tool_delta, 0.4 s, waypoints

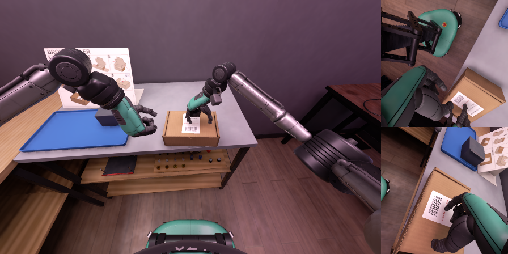R 39 391 373, 21 98 -4, -95 21 21, 47, tips 15 5 124, 15 89 125, 6 43 74, -10 40 66, -21 39 59. L -120 295 283, 52 59 62, 1 -73 68, 14, tips 15 -26 124, 15 -68 125, 6 -44 74, -10 -40 66, -21 -39 59. Base. Head 0 41. Camera 1286, 0 75 66, 100 0 0

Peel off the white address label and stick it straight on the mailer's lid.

R515496497499500500501t500500500i500500501m500500499r500500500l500500500 L500500500500500500501t500501500i500500500m500500500r500500500l500501499 E500500
